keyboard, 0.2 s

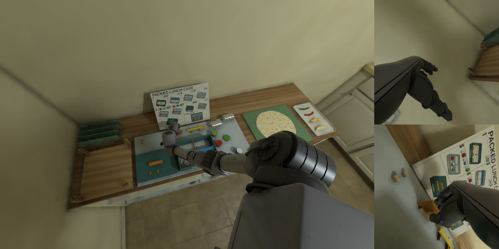R -75 897 472, 42 88 21, -35 -6 94, 12, tips 15 33 124, 21 59 126, 5 60 126, -11 40 66, -27 38 60. L -310 656 -175, -60 80 -3, 77 56 -32, 96, tips 15 12 123, 26 -105 124, 5 -106 125, -16 -106 122, -40 -102 103. Base. Camera 953, 0 86 51, 100 0 0

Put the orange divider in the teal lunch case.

R> x9 thumb 0 2 0 index 0 -4 -1 middle 0 -3 -1
